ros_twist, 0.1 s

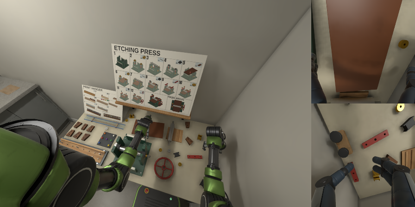R 473 -283 987, 1 8 -100, 17 98 8, 43, tips 0 -30 145, 12 30 147, -12 30 146. L 576 212 912, 14 0 -99, 98 11 13, 126, tips 0 102 127, 12 -102 129, -12 -102 129. Base. Camera 108 20 1835, 62 17 -77, 26 -97 0

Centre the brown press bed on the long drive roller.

right_twist: {linear: {x: 0.000, y: 0.000, z: 0.000}, angular: {x: 0.00, y: 0.00, z: 0.00}}
right_gripper: {position: 0.043}
right_thumb: {thumb_x: 0.000, thumb_y: 0.000, thumb_z: 0.000}
right_index: {index_x: 0.000, index_y: 0.000, index_z: 0.000}
right_middle: {middle_x: 0.000, middle_y: 0.000, middle_z: 0.000}
left_twist: {linear: {x: 0.014, y: 0.012, z: -0.078}, angular: {x: 0.00, y: 0.37, z: -0.09}}
left_gripper: {position: 0.126}
left_thumb: {thumb_x: 0.000, thumb_y: -0.046, thumb_z: 0.035}
left_index: {index_x: 0.000, index_y: 0.050, index_z: 0.034}
left_middle: {middle_x: 0.000, middle_y: 0.050, middle_z: 0.034}
cmd_vel: {linear: {x: 0.000, y: 0.000}, angular: {z: 0.00}}
